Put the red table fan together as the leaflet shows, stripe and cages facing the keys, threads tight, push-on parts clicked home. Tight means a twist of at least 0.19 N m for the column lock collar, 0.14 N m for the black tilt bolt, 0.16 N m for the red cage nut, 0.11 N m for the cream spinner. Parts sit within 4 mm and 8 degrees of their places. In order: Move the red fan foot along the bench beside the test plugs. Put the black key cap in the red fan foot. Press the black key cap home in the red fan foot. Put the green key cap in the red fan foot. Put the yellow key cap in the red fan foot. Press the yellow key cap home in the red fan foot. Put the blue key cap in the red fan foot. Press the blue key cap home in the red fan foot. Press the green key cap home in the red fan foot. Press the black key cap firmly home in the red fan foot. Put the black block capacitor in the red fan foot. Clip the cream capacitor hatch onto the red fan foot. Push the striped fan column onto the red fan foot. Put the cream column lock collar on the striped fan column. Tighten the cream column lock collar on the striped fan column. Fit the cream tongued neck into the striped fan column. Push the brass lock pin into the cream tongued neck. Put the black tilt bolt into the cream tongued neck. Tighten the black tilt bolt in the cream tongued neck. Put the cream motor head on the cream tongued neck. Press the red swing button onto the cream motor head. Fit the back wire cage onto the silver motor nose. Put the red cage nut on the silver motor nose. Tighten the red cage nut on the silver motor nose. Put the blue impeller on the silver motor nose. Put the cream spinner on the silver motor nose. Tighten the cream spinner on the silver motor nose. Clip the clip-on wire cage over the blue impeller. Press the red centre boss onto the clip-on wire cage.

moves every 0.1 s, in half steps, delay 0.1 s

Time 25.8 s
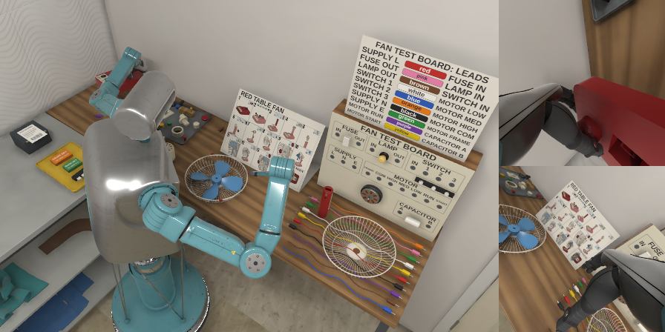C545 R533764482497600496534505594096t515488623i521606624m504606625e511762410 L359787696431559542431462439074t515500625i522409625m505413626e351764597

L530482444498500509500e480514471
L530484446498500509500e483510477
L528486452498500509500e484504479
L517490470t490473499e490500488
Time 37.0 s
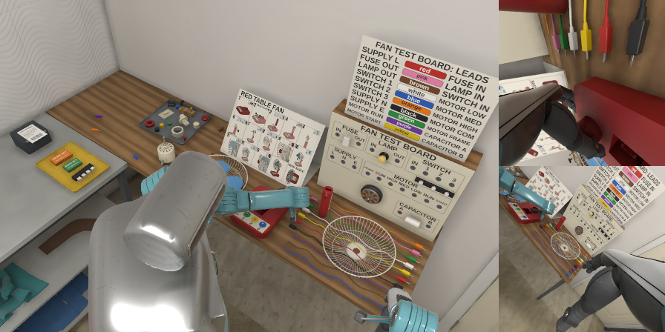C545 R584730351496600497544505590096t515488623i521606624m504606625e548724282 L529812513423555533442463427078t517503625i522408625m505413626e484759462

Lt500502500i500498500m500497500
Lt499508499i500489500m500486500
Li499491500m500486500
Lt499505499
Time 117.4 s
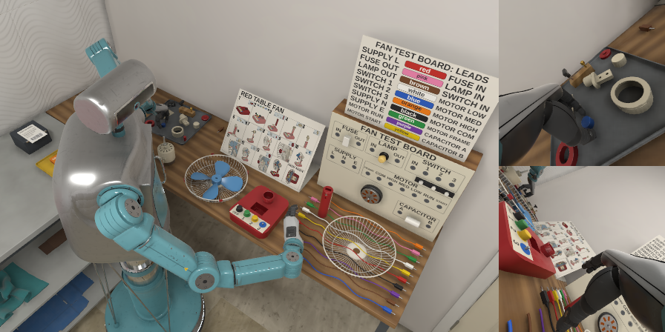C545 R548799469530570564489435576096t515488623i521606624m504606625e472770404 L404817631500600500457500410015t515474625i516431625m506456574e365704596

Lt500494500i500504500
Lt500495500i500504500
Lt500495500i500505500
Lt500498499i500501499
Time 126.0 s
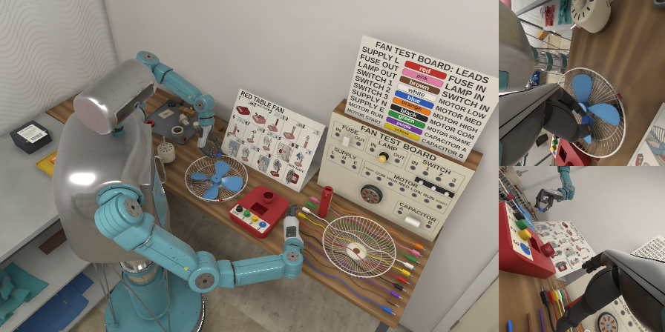C545 R548799469530570564489435576096t515488623i521606624m504606625e472770404 L476796557564576489566452557007t515467624i516436625m507455563e404724606

L537496463511546485500
L535496465509544487500
L523498475505526491500
L508500491501508496500
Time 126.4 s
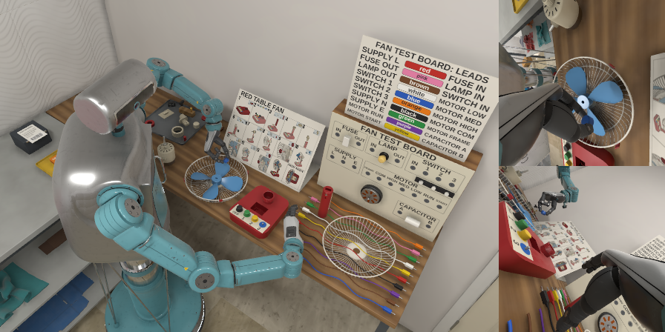C545 R548799469530570564489435576096t515488623i521606624m504606625e472770404 L483795549566571474575443533007t515467624i516436625m507455563e413729604

hold
hold
L500500500500500500500
hold
L507498490503512497500
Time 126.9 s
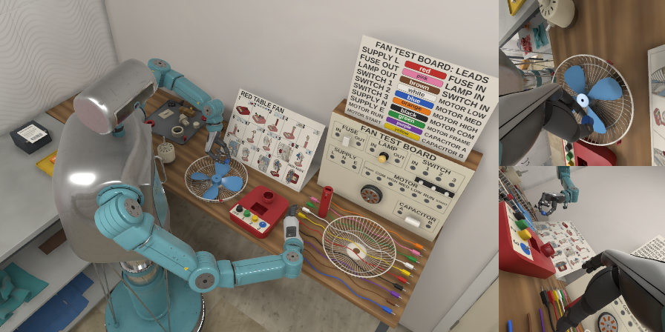C545 R548799469530570564489435576096t515488623i521606624m504606625e472770404 L483795549566570474575442533007t515467624i516436625m507455563e413729604

L522498474507530490500t502490497i501512496e534506493
L535496462509544484500
L539496457511550483500
L536496455512552484500
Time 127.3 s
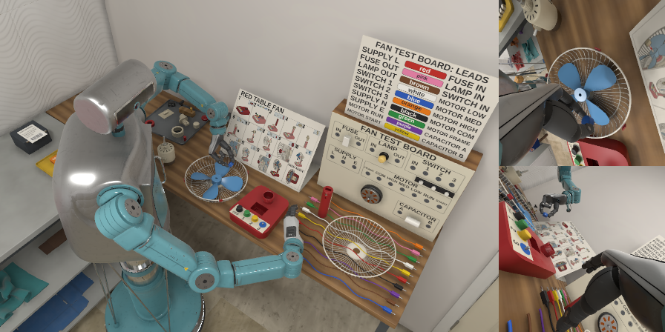C545 R548799469530570564489435576096t515488623i521606624m504606625e472770404 L489794542563566459574434507007t516468624i515436625m507455563e422731602

L535494453513554482500
L536494452513554480500
L536494452515554481500
L535494453515556481500
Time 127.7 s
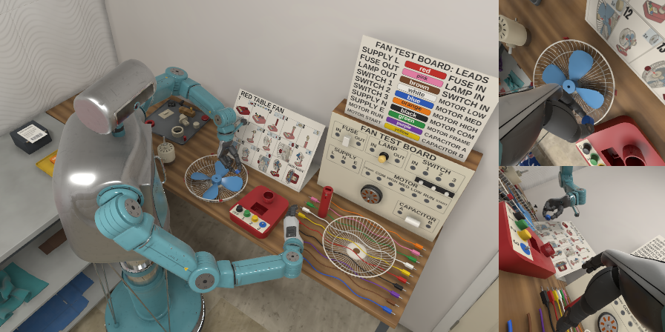C545 R548799469530570564489435576096t515488623i521606624m504606625e472770404 L496793531551563442560425472007t516468624i515436625m507455563e434735596

L533496452515556481500
L531496452516554482500
L529494451516554482500
L528494452518556481500e551490465
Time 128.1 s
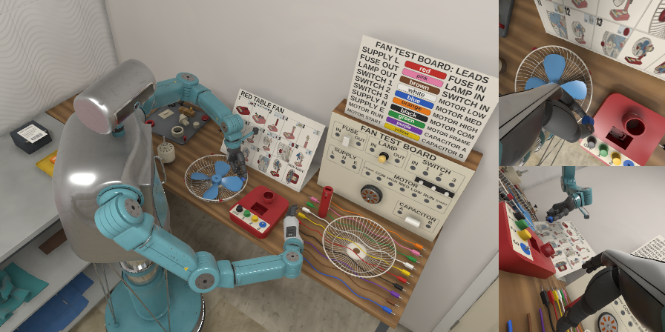C545 R548799469530570564489435576096t515488623i521606624m504606625e472770404 L502792520533565432532424443007t516468624i515436625m507455563e445736589

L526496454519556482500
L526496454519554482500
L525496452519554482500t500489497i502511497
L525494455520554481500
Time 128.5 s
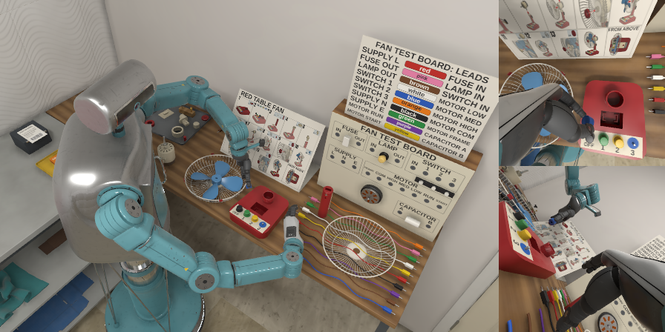C545 R548799469530570564489435576096t515488623i521606624m504606625e472770404 L507791509513572432494432427007t516468624i515436625m507455563e455734580

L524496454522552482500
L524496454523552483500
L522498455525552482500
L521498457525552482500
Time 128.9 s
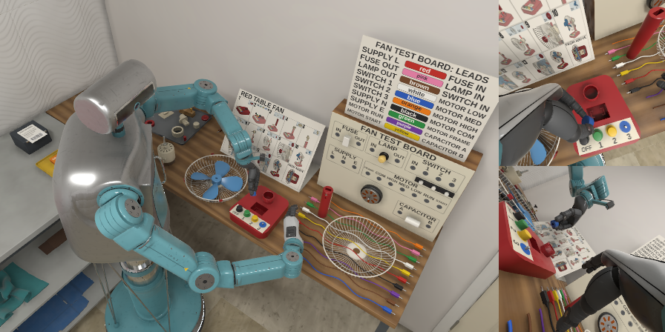C545 R548799469530570564489435576096t515488623i521606624m504606625e472770404 L512791500498582443456448427007t516468624i516436625m507455563e464731571

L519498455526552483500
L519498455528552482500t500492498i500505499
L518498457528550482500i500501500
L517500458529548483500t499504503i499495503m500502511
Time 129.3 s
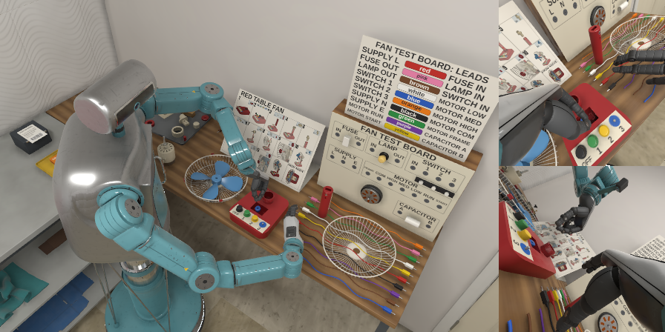C545 R548799469530570564489435576096t515488623i521606624m504606625e472770404 L516791491491593464425470442000t516458622i517445623m507455563e470728560

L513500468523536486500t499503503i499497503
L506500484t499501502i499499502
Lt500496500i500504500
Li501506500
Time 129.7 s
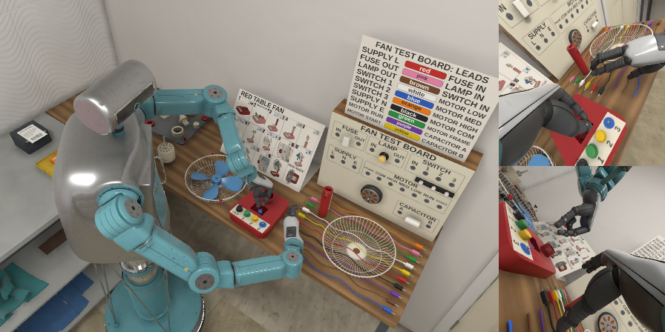C545 R548799469530570564489435576096t515488623i521606624m504606625e472770404 L517791488491597475415480452000t515460625i516443626m507457574e473726554

L500500500500500500500i501506500
L502504504501504499500t500507500i500497500
L502514515506514497500t500512500i498487500
L503522527511528494500t500513500i499488499
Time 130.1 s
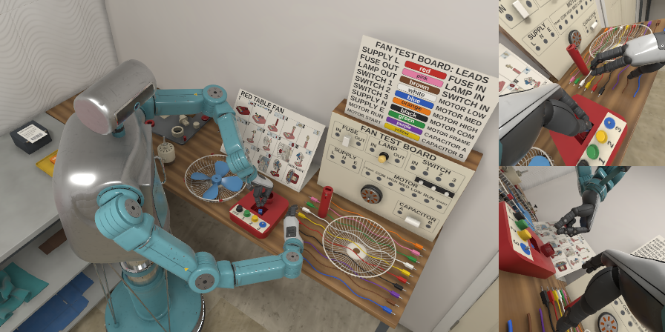C545 R548799469530570564489435576096t515488623i521606624m504606625e472770404 L518793489492597478412482456000t515464624i516442627m507457574e472726555

L503528530516542488500
L503528527519550485500
L501530525519550485500
L501532520516542488500
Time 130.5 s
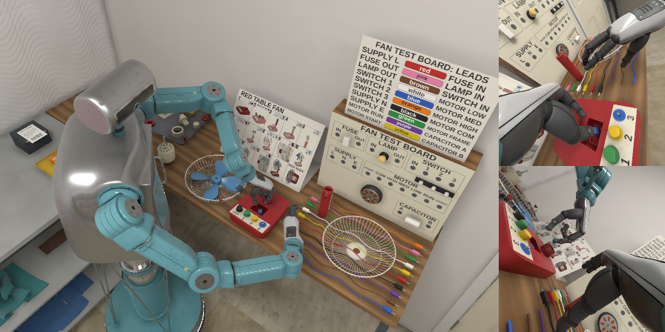C545 R548799469530570564489435576096t515488623i521606624m504606625e472770404 L518799496496600493401495487012t515472624i515434625m507457574e470726561

L501532514512530492500
L500528508507518495500
L502518504503510497500
L500510503
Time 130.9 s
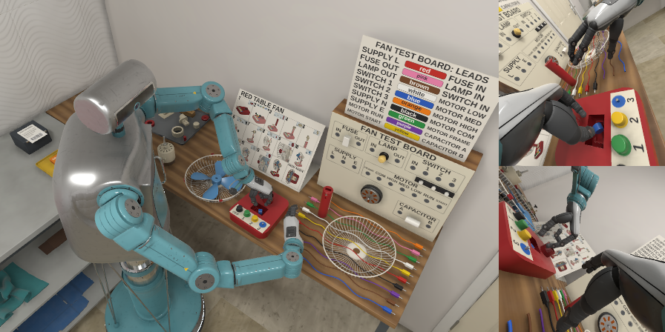C545 R548799469530570564489435576096t515488623i521606624m504606625e472770404 L519805498500600500400500503012t515472624i515434625m507457574e469727562

hold
L500500500500500500500
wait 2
L500512500500510500500t500498500i500502500
L499524501500518500500t500496499i500503499
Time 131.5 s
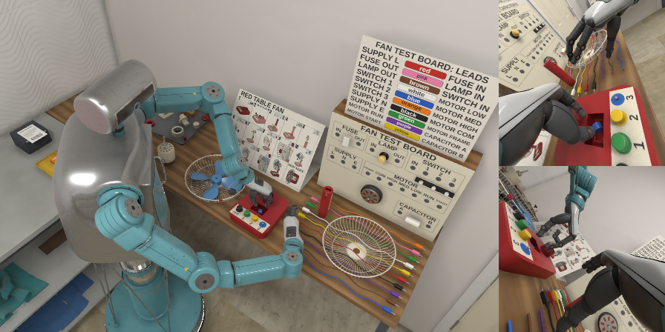C545 R548799469530570564489435576096t515488623i521606624m504606625e472770404 L519805498500600500400500504012t515472624i515434625m507457574e469728562

L497526503500516500500t501492498i501507498m500500498
L499520501500510500500t500498500i500501500m499500500
L500514500t500497499i500503499m500500499
L500512500500502500500t500494498i500506498m500500497
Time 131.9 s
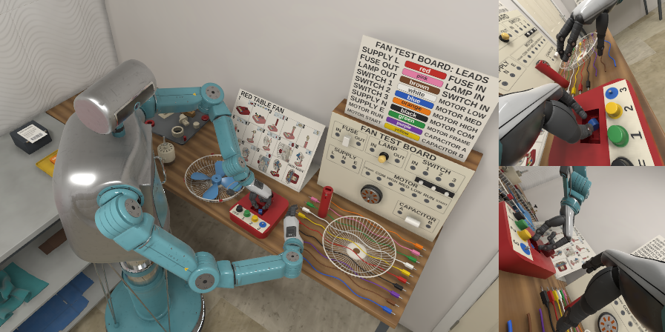C545 R548799470530570564489435576096t515488623i521606624m504606625e472770404 L518810498500600500401500514005t516467624i516438625m506457573e468730563

L500508500t499503501i499498501m500500501
L500504500
hold
Lt500502500m500499501
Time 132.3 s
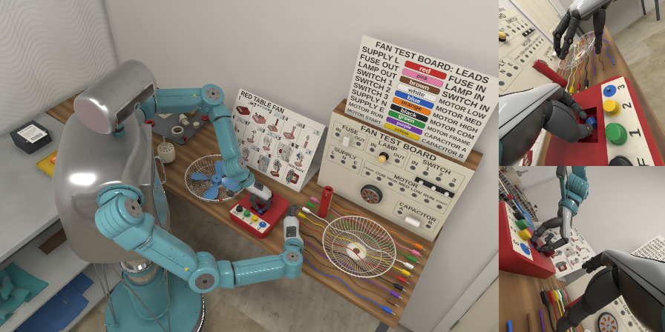C545 R548799469530570564489435576096t515488623i521606624m504606625e472770404 L518812498500600500401500515007t515469624i515437625m506457574e468731563

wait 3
L500502500
L499506499
L497506500
L497506500
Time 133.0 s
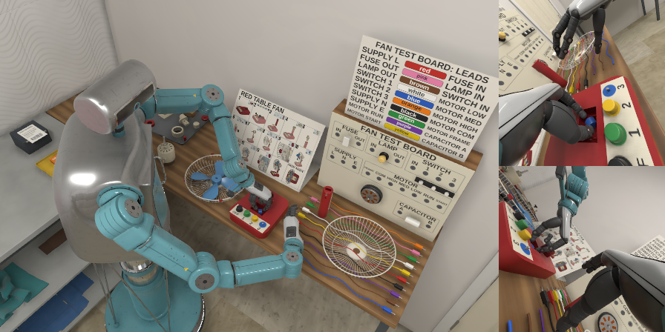C545 R548799469530570564489435576096t515488623i521606624m504606625e472770404 L518812498500600500401500515009t515470624i515436626m506456574e468731563

L497504500
L497504500
L496504502
L496504502
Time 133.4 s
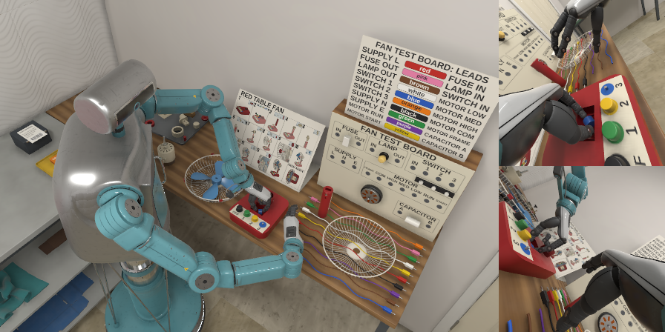C545 R548799469530570564489435576096t515488623i521606624m504606625e472770404 L518813498500600500401500515009t515470624i515436626m506456574e468732563

L497504500
hold
L500502500
hold
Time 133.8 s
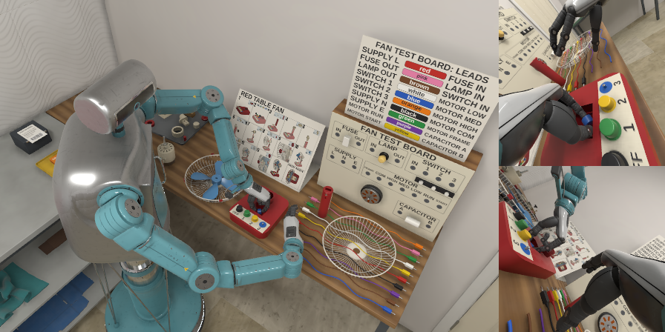C545 R548799469530570564489435576096t515488623i521606624m504606625e472770404 L517814498500600500401500515009t515470624i515436626m506456574e468732563

hold
hold
hold
Lt501496500i501506500
hold
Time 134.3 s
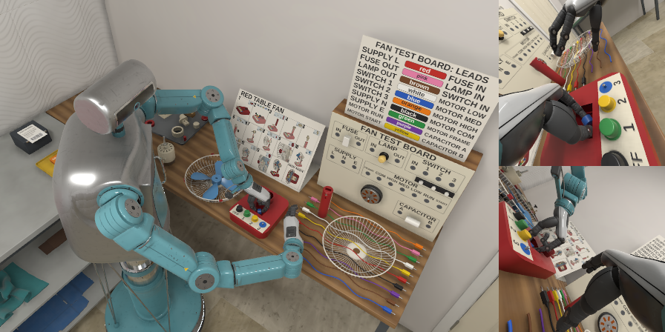C545 R548799469530570564489435576096t515488623i521606624m504606625e472770404 L517814499500600500401500515008t515470624i515436626m506456574e468732563

Li501506500
Lt500499500i500503499
Lt501495499i501506498m500500498
Lt501492498i501508497m500500497
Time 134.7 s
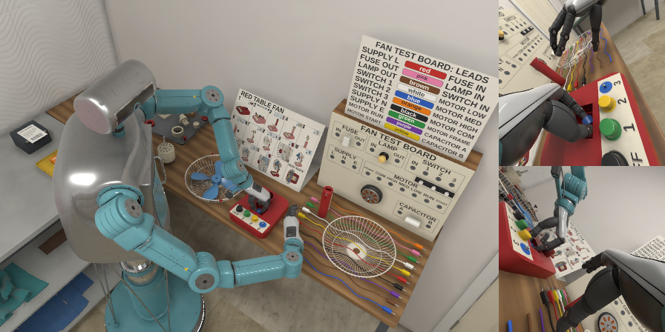C545 R548799469530570564489435576096t515488623i521606624m504606625e472770404 L517814499500600500401500515005t515468624i516440626m506456574e468732563

Lm500500497
Lt501491498i501508498m500500497
Lm500500497
Lm500500497
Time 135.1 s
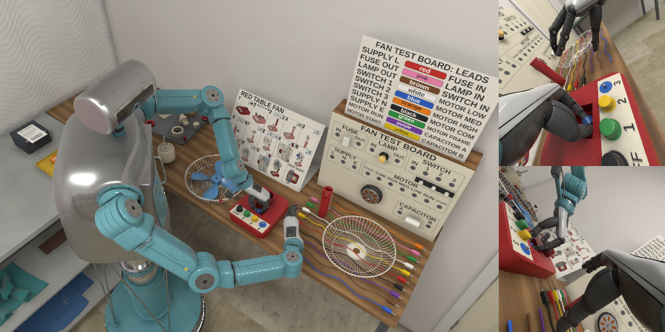C545 R548799469530570564489435576096t515488623i521606624m504606625e472770404 L517814499500600500401500515004t515467624i516441626m507456570e468732563

Lm500500497
L500498500
L500492500m500500497
L500488500
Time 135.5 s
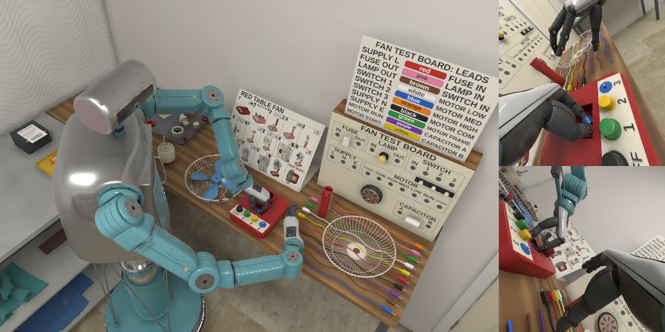C545 R548799469530570564489435576096t515488623i521606624m504606625e472770404 L517814499500600500401500515004t515467625i516441626m507456567e468732563

L500486500m500500497
L500484500
L500478500
L499474499m500499498
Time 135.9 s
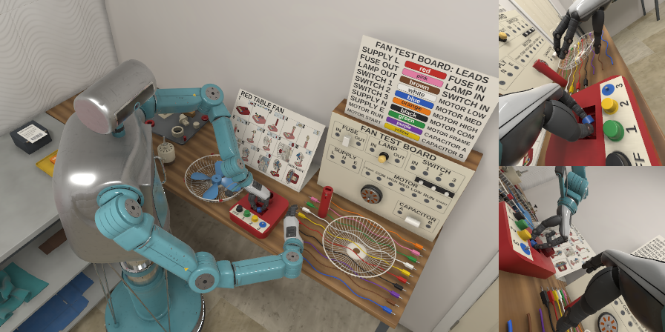C545 R548799469530570564489435576096t515488623i521606624m504606625e472770404 L517810499500600500401500515004t515467625i516441626m507456564e468730564

L500474500
L500482500
L500488500
hold
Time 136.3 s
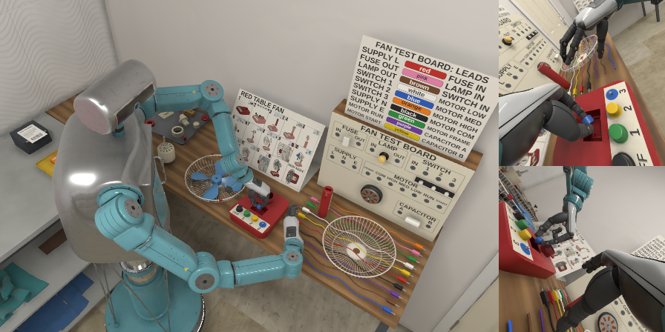C545 R548799469530570564489435576096t515488623i521606624m504606625e472770404 L517806498500600500401500515004t515467625i516441626m507455562e468727565

hold
L500500500
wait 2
L491490495493494510500
L484478491487490518500
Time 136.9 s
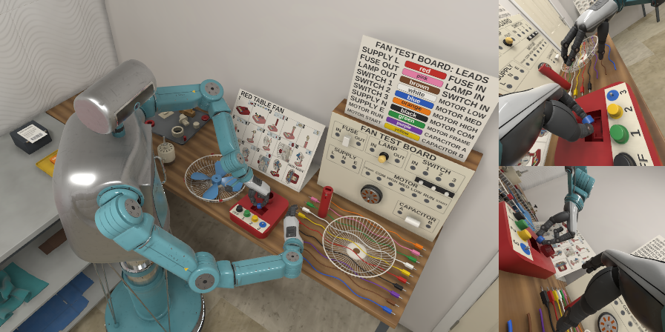C545 R548799469530570564489435576096t515488623i521606624m504606625e472770404 L517805498499600500401499514004t515467625i516441626m507455562e468726565

L480474487484486521500
L478476485484484523500
L479480484483484525500
L482482484481484523500
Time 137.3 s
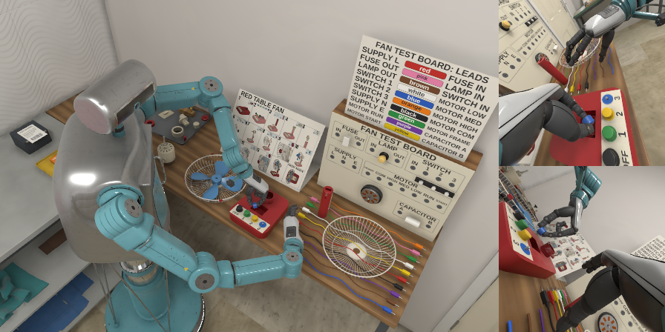C545 R548799469530570564489435576096t515488623i521606624m504606625e472770404 L512800495484598487401484505004t515467625i516441626m507455562e468724566

L482482484483484522500
L482482484483484522500
L485480481483482522500
L486480479483482522500
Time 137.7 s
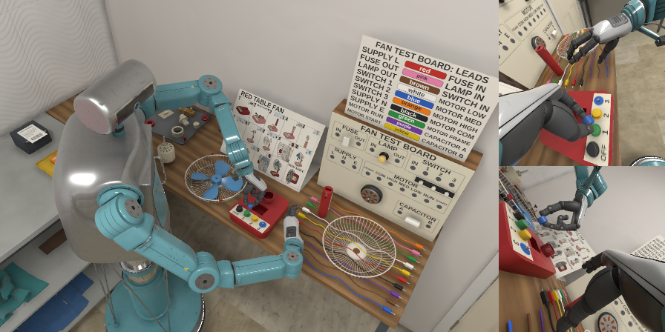C545 R548799469530570564489435576096t515488623i521606624m504606625e472770404 L507796491471591471405468496004t515467625i516441626m507455562e467724567

L486478479483482522500
L489476479481480521500
L490472475478476524500
L493466469474470528500
